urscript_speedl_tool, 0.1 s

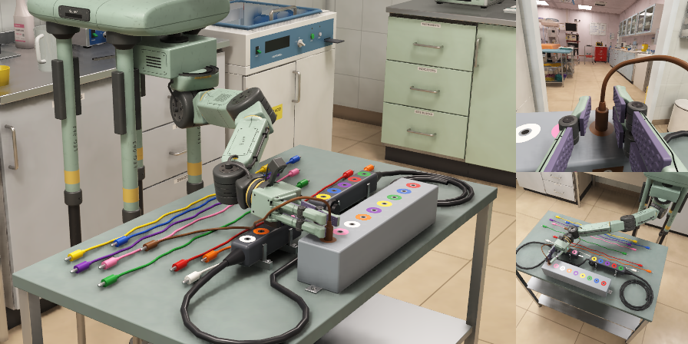R 126 608 1447, 71 4 -70, -70 -5 -71, 26. Base. Camera 1576, 0 33 94, 100 -1 0

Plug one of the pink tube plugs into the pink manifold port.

speedl(in_tool([0.005, 0.001, -0.043, 0.00, 0.00, 0.00]), a=5)
rq_move(199)
set_base([0.000, 0.000, 0.00])
